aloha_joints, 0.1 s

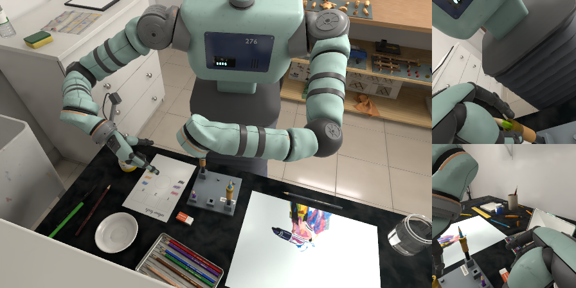R joints 17 62 -3 122 119 -68 43, 415 -194 923, -30 71 -64, 92 39 0, 61, tips 13 -11 103, 13 89 104, 5 36 62. L joints 79 15 -59 87 142 -117 -38, 348 -79 873, 0 0 -100, 96 28 0, 17, tips 14 -24 105, 20 -54 106, 5 -54 105. Torso joints 190. Base. Camera 815 15 1457, -65 -8 -75, -12 99 0
[1.381, 0.258, -1.027, 1.525, 2.484, -2.037, -0.660, 0.21, 0.014, -0.024, 0.105, 0.020, -0.054, 0.106, 0.005, -0.054, 0.105, 0.294, 1.074, -0.048, 2.126, 2.073, -1.179, 0.756, 0.76, 0.013, -0.011, 0.103, 0.013, 0.089, 0.104, 0.005, 0.036, 0.062, 0.190, 0.000, 0.000, 0.000]

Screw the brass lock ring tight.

[1.276, 0.357, -0.970, 1.723, 2.188, -1.748, -0.360, 0.32, 0.014, -0.019, 0.105, 0.020, -0.059, 0.106, 0.005, -0.058, 0.105, 0.293, 1.075, -0.047, 2.127, 2.074, -1.179, 0.756, 0.76, 0.013, -0.011, 0.103, 0.013, 0.089, 0.104, 0.005, 0.037, 0.061, 0.190, 0.000, 0.000, 0.000]
